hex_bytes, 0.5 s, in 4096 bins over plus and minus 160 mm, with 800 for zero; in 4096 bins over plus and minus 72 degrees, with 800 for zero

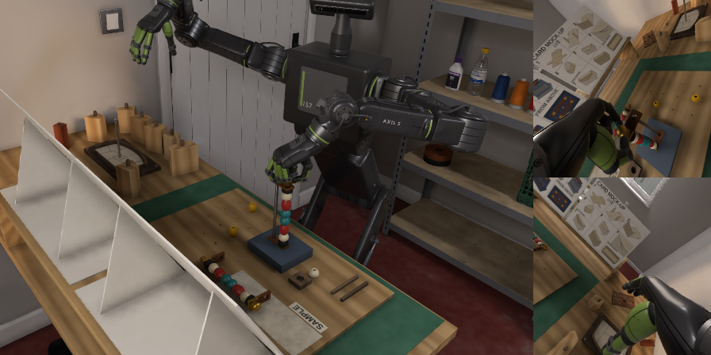R -290 415 1391, 0 100 0, -61 0 -79, 96, tips 15 -12 123, 21 106 124, 4 106 125, -13 107 122, -28 104 102. L 78 595 1001, 1 100 -1, 99 0 13, 9, tips 18 -30 106, 18 -63 108, 6 -45 63, -10 -43 56, -22 -42 51. Base. Camera 817, 2 50 87, 100 -5 0

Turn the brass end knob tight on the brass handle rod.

80480280080080080000080080080080080080080080080080080080080080080080F7F07F5808802C24FFF800800800800800800800800800800800800800800800800800800
